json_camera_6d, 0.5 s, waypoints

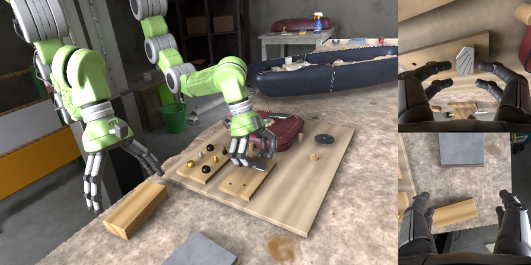R -151 113 549, 31 93 20, -69 36 -63, 126, tips 18 -74 147, 18 74 147, -18 74 147, -18 -74 147. L 164 85 720, 33 93 17, 80 -37 48, 43, tips 19 29 131, 18 -30 131, -18 -29 131, -18 29 131. Base. Camera 472, -12 -88 -47
{"right": {"position": [-0.151, 0.113, 0.549], "rotation": [0.658, -0.058, -0.751, -0.689, 0.357, -0.631], "gripper": 0.126, "thumb": [0.018, -0.074, 0.147], "index": [0.018, 0.074, 0.147], "middle": [-0.018, 0.074, 0.147], "ring": [-0.018, -0.074, 0.147]}, "left": {"position": [0.164, 0.085, 0.720], "rotation": [-0.509, 0.024, 0.860, 0.796, -0.368, 0.481], "gripper": 0.043, "thumb": [0.019, 0.029, 0.131], "index": [0.018, -0.030, 0.131], "middle": [-0.018, -0.029, 0.131], "ring": [-0.018, 0.029, 0.131]}, "base": [0.000, 0.000, 0.000]}

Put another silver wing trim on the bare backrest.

{"right": {"position": [-0.151, 0.113, 0.549], "rotation": [0.658, -0.057, -0.751, -0.689, 0.357, -0.631], "gripper": 0.126, "thumb": [0.018, -0.074, 0.147], "index": [0.018, 0.074, 0.147], "middle": [-0.018, 0.074, 0.147], "ring": [-0.018, -0.074, 0.147]}, "left": {"position": [0.165, 0.093, 0.724], "rotation": [-0.508, 0.026, 0.861, 0.796, -0.368, 0.480], "gripper": 0.035, "thumb": [0.019, 0.024, 0.131], "index": [0.018, -0.025, 0.131], "middle": [-0.018, -0.025, 0.131], "ring": [-0.018, 0.025, 0.131]}, "base": [0.000, 0.000, 0.000]}
